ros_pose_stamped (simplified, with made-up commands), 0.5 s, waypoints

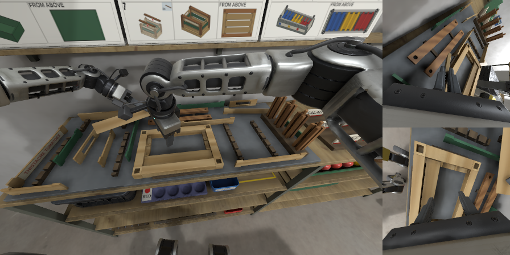R 396 117 113, 16 13 -98, 76 61 21, 58. L 540 231 110, 9 -75 -65, -67 -53 52, 7. Base. Camera 121 7 426, 71 6 -70, 8 -100 0
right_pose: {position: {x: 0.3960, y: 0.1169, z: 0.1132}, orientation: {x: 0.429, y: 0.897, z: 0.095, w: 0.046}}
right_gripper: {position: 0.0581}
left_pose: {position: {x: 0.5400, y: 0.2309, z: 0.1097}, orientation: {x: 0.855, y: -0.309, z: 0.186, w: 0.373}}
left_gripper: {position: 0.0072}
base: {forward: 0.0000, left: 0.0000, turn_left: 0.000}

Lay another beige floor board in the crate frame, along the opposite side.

right_pose: {position: {x: 0.4145, y: 0.1271, z: 0.1312}, orientation: {x: 0.289, y: 0.932, z: 0.208, w: 0.064}}
right_gripper: {position: 0.0579}
left_pose: {position: {x: 0.5344, y: 0.1562, z: 0.1085}, orientation: {x: 0.856, y: -0.151, z: 0.178, w: 0.460}}
left_gripper: {position: 0.0000}
